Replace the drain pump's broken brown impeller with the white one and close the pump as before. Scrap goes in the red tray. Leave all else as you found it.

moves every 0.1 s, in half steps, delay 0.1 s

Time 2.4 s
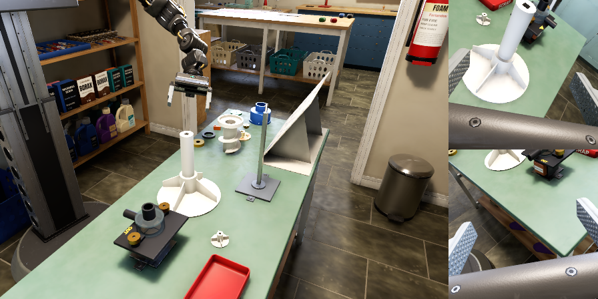C530 R365595361581541542547498412110e276517367 L473593477497541409402483495110e445540592

hold
B503500504
B510500515
B520501531
R509502499 L507504500 B530501546
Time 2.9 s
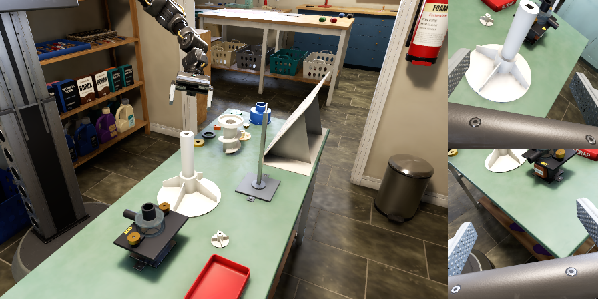C530 R370595361580541544549497413110e279517366 L475592480500541409402484493110e445540592

L510506501 B538502557
B545503566
R505500501 L504502502 B548503573
B549503574
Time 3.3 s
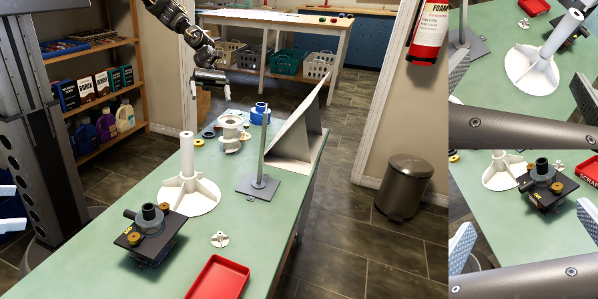C530 R412596362571541558564498423110e316517352 L494593498516542410404483475110e444540603

R499498503 B549503573
B545503569
B540503561
B533502550
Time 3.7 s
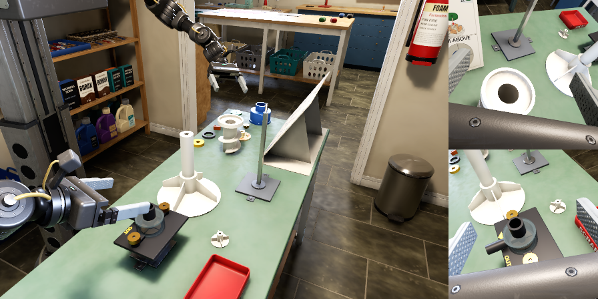C530 R459596373557541571579498438110e368517343 L511593523534542416412483456110e440540615

L496498500 B525501535
R492498498 B515501520
L493496497
R491498496 L495494496
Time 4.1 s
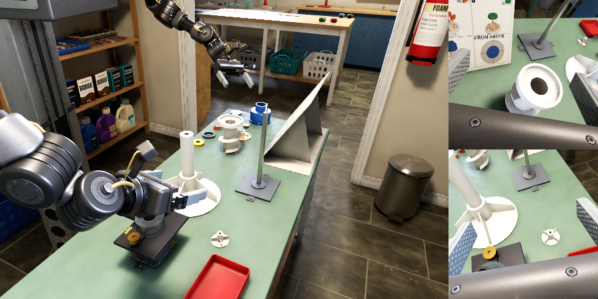C530 R479596381550541576584498446110e396517343 L517593535542541419416483448110e437540621

hold
hold
hold
hold
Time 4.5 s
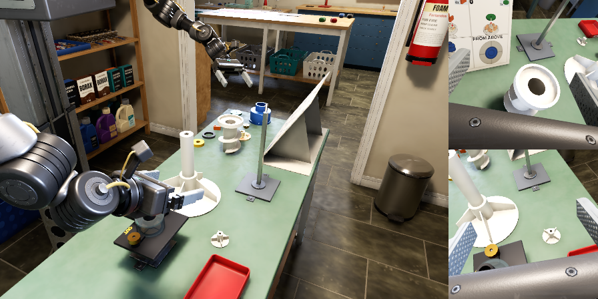C530 R478595380551541576584498445110e396517343 L516592534542541419416484448110e437540621

hold
hold
R508500490501512509495
R520502483503526517490
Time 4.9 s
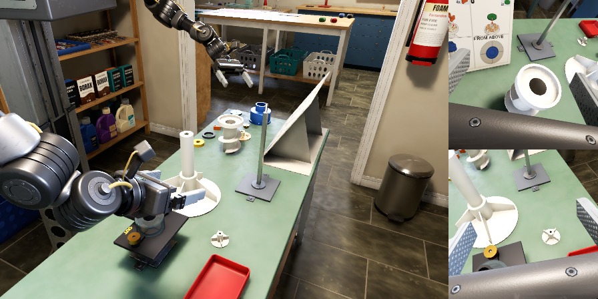C530 R478596380551541576584498445110e396517343 L516593535542541419416483448110e437540621

R527502479504532523500
R526502477503534524487
R525502476503532524500
R521504476504532523495
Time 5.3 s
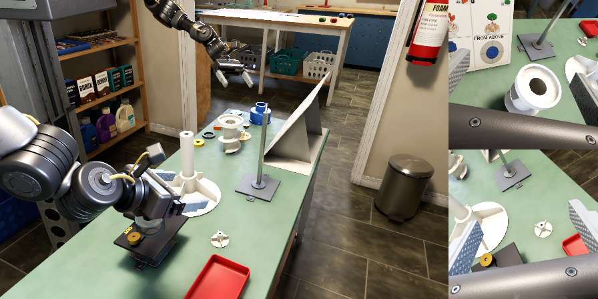C530 R484596376559548564568512428095e395516342 L516593535542541419416483448110e437540621

R520504474503532521500
R514506473503534521494
R506506471502534522500
R496508470503532524495
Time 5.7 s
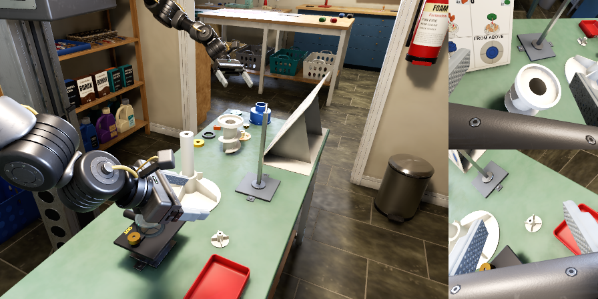C530 R487597371565557551547524415084e393515341 L516593535542541419416483448110e437540621

R486508476504532523500
R478512483503532521495
R472514489502532522500
R472512491503532524495
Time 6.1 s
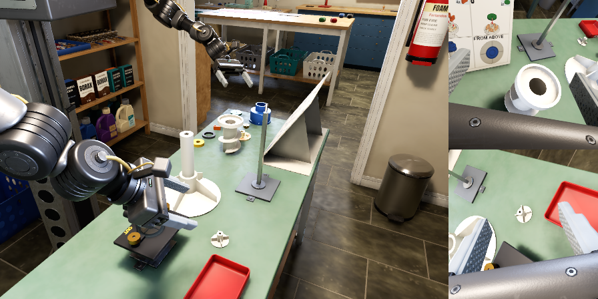C530 R484599366565566538522531407074e390512340 L516593535542541419416483448110e437540621

R473512498504532523500
R471512499504532523494
R469514500504532523500
R469514500503532524495
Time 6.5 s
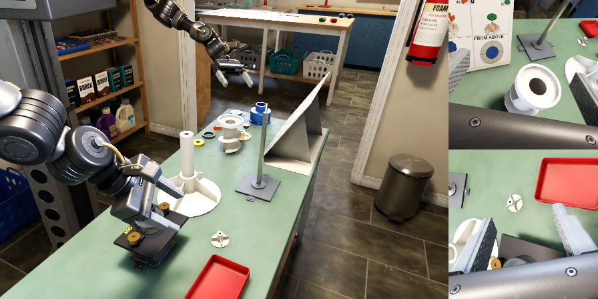C530 R478602365560576525495535407063e388510339 L516593535542541419416483448110e437540621

R470514501502532522500
R472512503503532521495
R472514503504532523500
R473514505503532524495
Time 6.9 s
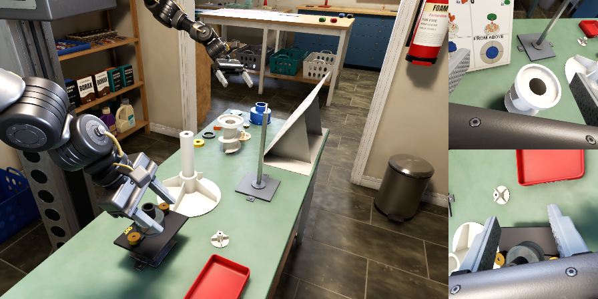C530 R472605365552584514468534412053e387509339 L516593535542541419416483448110e437540621

R472514507503532524500
R472514507504532523495
R471514506504532523500
R471514506503532524494
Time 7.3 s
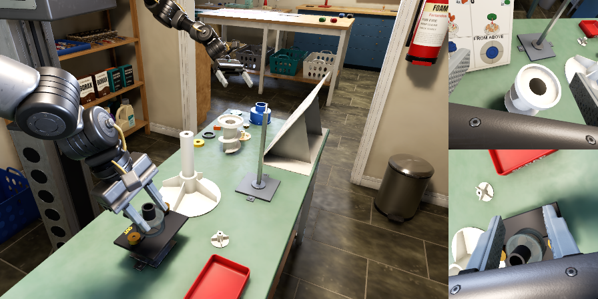C530 R466608366540592506444529423043e390511339 L516593535542541419416483448110e437540621

R470514508503532524500
R471514510504532523496
R471516510504532523500
R474516511503532524500
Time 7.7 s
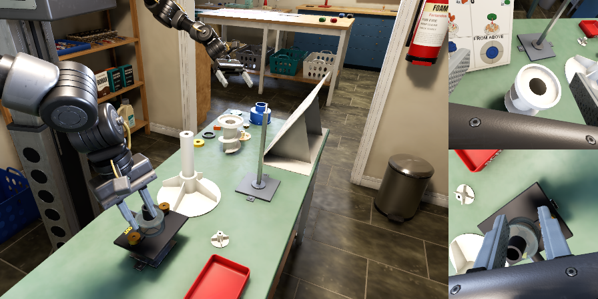C530 R460611368525597501423520439033e394513341 L516593535542541419416483448110e437540621

R474514511503532524500
R472514512503532524500
R473514514503532524500e534512515
R473514514503532521500
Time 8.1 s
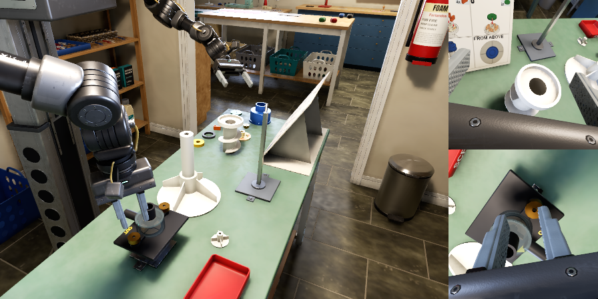C530 R454614370508600499409507458033e400517343 L516593535542541419416483448110e437540621

R483508510502520515500
R493504504501508506500
hold
hold
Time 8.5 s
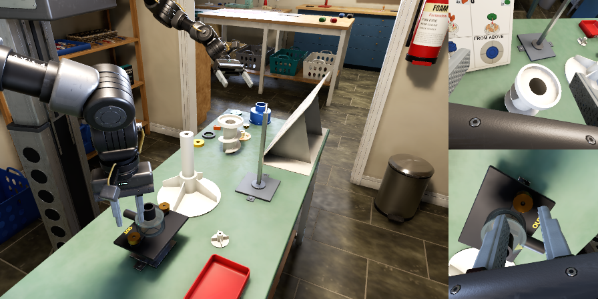C530 R452615372500600500405500470033e404518346 L516593535542541419416483448110e437540621

hold
R499512498500512500500
R499526498500526500500
R498538501500536500500
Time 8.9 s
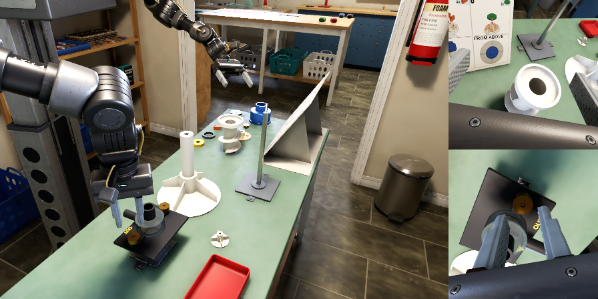C530 R452617372500600500403500475033e404519346 L516593535542541419416483448110e437540621

R500540500500538500500
R500540500500534500500
R500538500500528500500
R498534501499516498500
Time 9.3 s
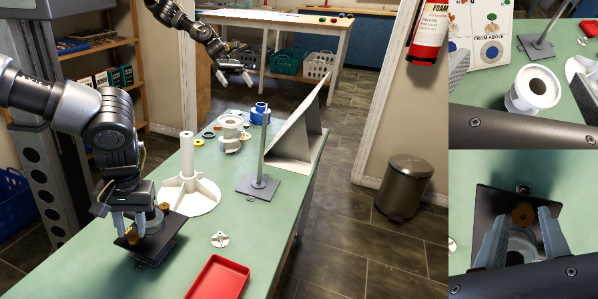C530 R452625372500600500400500500033e405524348 L516593535542541419416483448110e437540621

R500528500499512498500
R497516499500538500500
R498504501500572500500
R497500502500590500500
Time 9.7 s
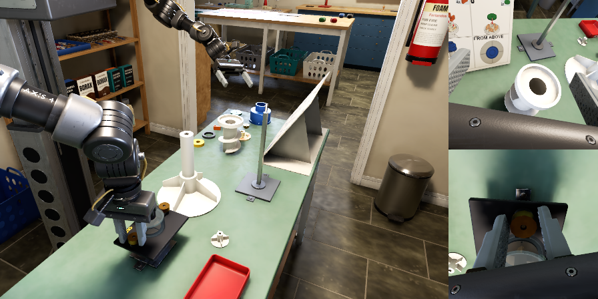C530 R451630372500600500402500522033e404527350 L516593535542541419416483448110e437540621

R497500502500594500500
R498500504500594500500
R499500503500590500500
R498500501500558500500
